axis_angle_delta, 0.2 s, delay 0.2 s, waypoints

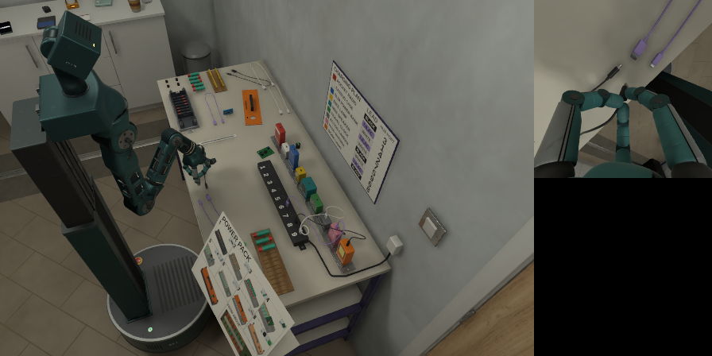R 309 97 56, -3 -16 -99, -97 -22 7, 3, tips 0 -9 136, 11 6 154, -7 4 137. Base. Camera 204 -963 1298, 23 59 -77, 94 -35 1

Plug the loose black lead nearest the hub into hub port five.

position: 7.5 -3.6 3.1; rotation: 0.18 -0.33 -0.93 20.4; gripper: 0.0; thumb: 0.0 1.2 -0.9; index: -0.6 -0.4 -0.3; middle: 1.4 -0.9 -1.4
base: 0.0 0.0 0.0
